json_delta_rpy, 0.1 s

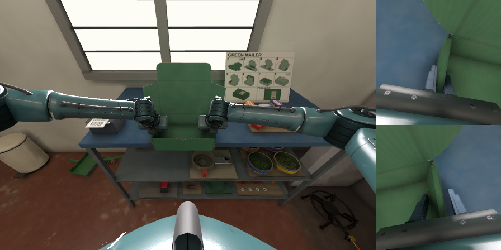R 560 -99 847, 55 -1 -84, 0 -100 1, 45. L 559 136 846, 54 0 -84, 0 -100 0, 9. Base. Head 0 40. Camera 113 0 1247, 77 0 -64, 0 -100 0

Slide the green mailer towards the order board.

{"right": {"position": {"x": 0.0, "y": -1.1, "z": 1.0}, "grip": 0.05}, "left": {"grip": 0.07}}
